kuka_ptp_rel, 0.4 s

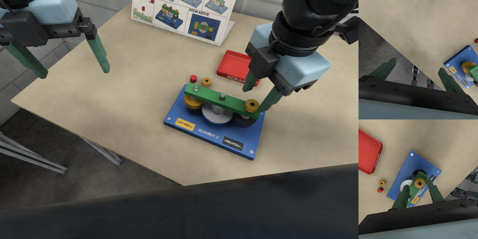R joints 149 49 -102 128 -71 86 153, 391 -194 139, 0 0 -100, -97 -23 0, 47. L joints 140 39 -88 108 -72 98 -110, 468 165 185, 0 0 -100, 0 -100 0, 110. Torso joints 341. Camera 202 -8 405, 50 -6 -86, -13 -99 0

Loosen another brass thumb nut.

R: PTP_REL {A1 -2.03, A2 0.25, A3 -1.20, A4 1.45, A5 -2.88, A6 -1.67, A7 2.23}
L: PTP_REL {A1 0.02, A2 0.02, A3 0.01, A4 0.07, A5 0.02, A6 0.00, A7 0.05}
